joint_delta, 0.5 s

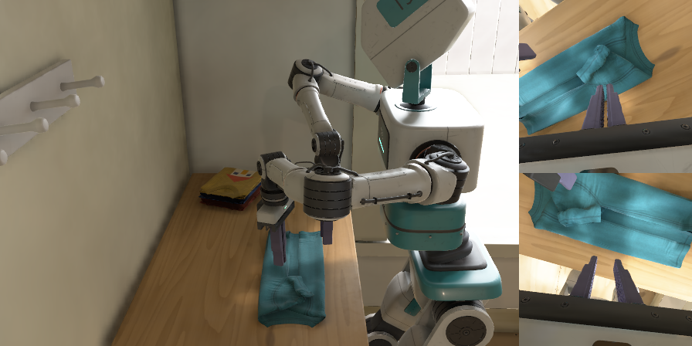R joints 110 4 -106 115 -77 67 -82, 288 45 121, 0 4 -100, 13 -99 -4, 33. L joints 102 39 -106 111 -82 79 51, 407 146 112, -4 -1 -100, 33 94 -3, 6. Torso joints 334. Base. Camera 329 1361 887, 9 -91 -40, -100 -8 -4

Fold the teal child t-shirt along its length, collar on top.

L475562497524487491305504 B500500500
